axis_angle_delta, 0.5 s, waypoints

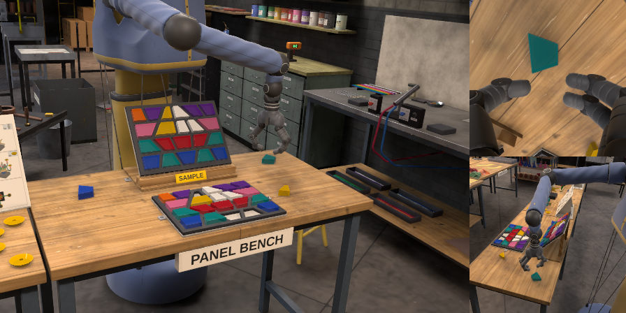R 679 84 60, 2 0 -100, 92 40 2, 46, tips 0 -35 159, 15 34 160, -15 33 160. Base. Camera 1918 -1290 693, -68 65 -34, 68 74 6

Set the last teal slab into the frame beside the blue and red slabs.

position: -2.3 3.5 -1.5; rotation: 0.07 -0.03 1.00 5.5; gripper: 4.6; thumb: 0.0 0.0 0.0; index: 0.0 0.0 0.0; middle: 0.0 0.0 0.0
base: 0.0 0.0 0.0
